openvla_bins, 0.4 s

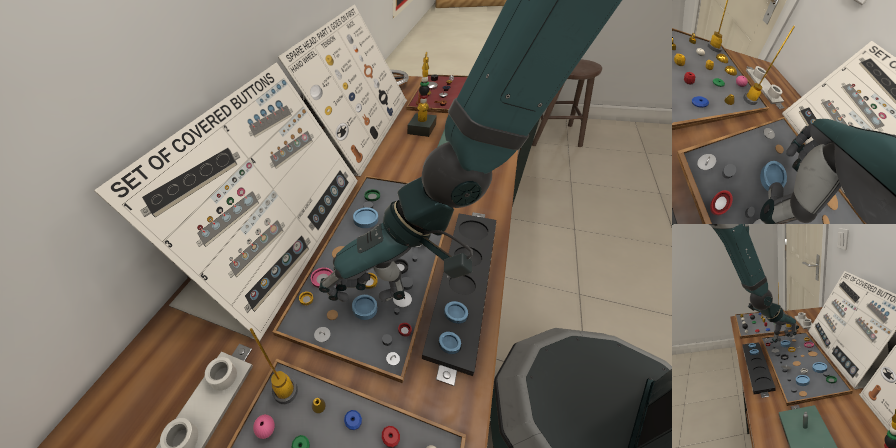R 43 117 518, 9 77 63, -99 4 9, 28, tips 17 17 107, 16 77 108, 6 44 74. Camera 474, -12 -72 -68

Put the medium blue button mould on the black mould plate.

130 136 137 128 128 128 74 128 128 128 128 128 128 128 128 128
